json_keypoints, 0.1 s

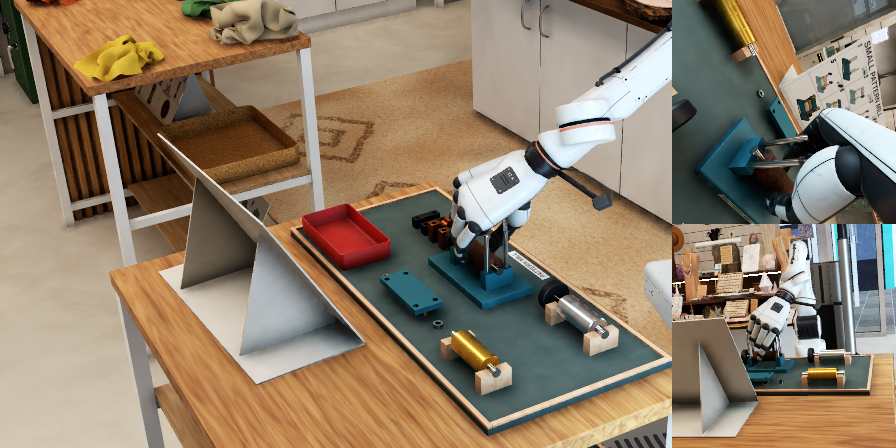R 572 108 66, 15 -47 -87, 96 29 0, 15, tips 22 40 176, 22 90 178, 9 62 96, -14 57 86, -30 57 77. Camera 969 1722 994, -9 -88 -46, -99 14 -8
{"arm": {"points": [554.2, 164.7, 170.9, 555.2, 103.4, 66.3, 588.4, 113.5, 66.4], "thumb": [21.5, 40.0, 176.2], "index": [22.4, 89.9, 178.0], "middle": [9.1, 62.1, 96.2], "ring": [-13.7, 57.4, 85.7], "little": [-29.8, 57.4, 77.2]}}

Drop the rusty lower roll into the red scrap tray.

{"arm": {"points": [553.9, 165.5, 179.2, 562.0, 106.3, 74.6, 581.1, 112.2, 74.7], "thumb": [25.1, 73.7, 165.1], "index": [26.8, 57.4, 165.3], "middle": [9.1, 62.1, 93.2], "ring": [-13.8, 58.2, 82.7], "little": [-29.7, 58.1, 75.0]}}
